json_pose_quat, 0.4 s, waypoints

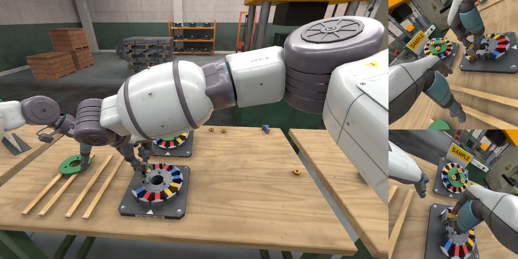R 680 213 101, 0 -1 -100, 91 -42 0, 0, tips 21 44 152, 24 72 155, 9 56 79. L 721 370 77, 1 -1 -100, -64 76 -1, 119, tips 21 14 152, 30 -128 154, 5 -130 154. Base. Head 4 32. Camera 238 7 520, 85 6 -53, 7 -100 0
{"right": {"position": [0.680, 0.213, 0.101], "rotation": [0.004, 0.842, 0.540, -0.003], "gripper": 0.000, "thumb": [0.021, 0.044, 0.152], "index": [0.024, 0.072, 0.155], "middle": [0.009, 0.056, 0.079]}, "left": {"position": [0.721, 0.370, 0.077], "rotation": [0.001, -0.343, 0.939, -0.004], "gripper": 0.119, "thumb": [0.021, 0.014, 0.152], "index": [0.030, -0.128, 0.154], "middle": [0.005, -0.130, 0.154]}, "base": [0.000, 0.000, 0.000], "head": [0.068, 0.557]}

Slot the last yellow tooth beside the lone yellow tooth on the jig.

{"right": {"position": [0.678, 0.221, 0.084], "rotation": [-0.001, 0.840, 0.543, 0.002], "thumb": [0.027, 0.079, 0.137], "index": [0.031, 0.038, 0.138]}, "left": {"thumb": [0.021, 0.013, 0.152], "index": [0.030, -0.130, 0.153]}}
